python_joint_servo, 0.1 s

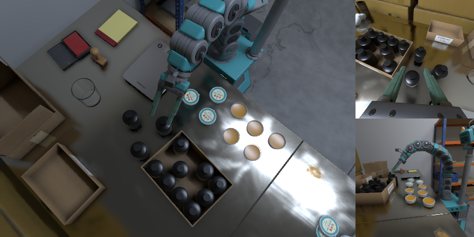R joints 22 1 -17 15 -129 -23 -18, 650 145 924, 70 17 -70, 23 -97 0, 50. Torso joints 211. Camera 793 341 1653, -23 -20 -95, -67 74 1
arm.servo_j([0.381, 0.013, -0.296, 0.262, -2.257, -0.399, -0.309])
arm.gripper.move(0.050)
torso.move(0.211)

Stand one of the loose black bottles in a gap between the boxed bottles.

arm.servo_j([0.343, 0.007, -0.305, 0.289, -2.230, -0.379, -0.356])
arm.gripper.move(0.040)
